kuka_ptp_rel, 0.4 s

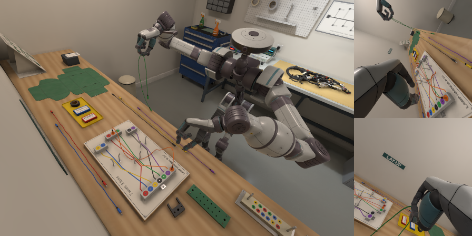R joints 143 82 -74 124 -109 72 -136, 654 -394 407, 42 0 -91, 91 0 42, 0, tips 24 50 134, 28 64 135, 9 55 78. L joints 108 47 -57 103 88 -57 -49, 825 110 226, 60 -10 -79, -1 99 -13, 10, tips 22 -36 153, 23 -80 155, 9 -54 93. Torso joints 356. Base. Camera 1207 352 777, -59 -45 -67, -68 72 11

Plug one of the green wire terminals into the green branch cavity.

R: PTP_REL {A1 0.25, A2 -0.32, A3 0.34, A4 -0.42, A5 0.37, A6 0.46, A7 -0.28}
R: GRIP(0.5)
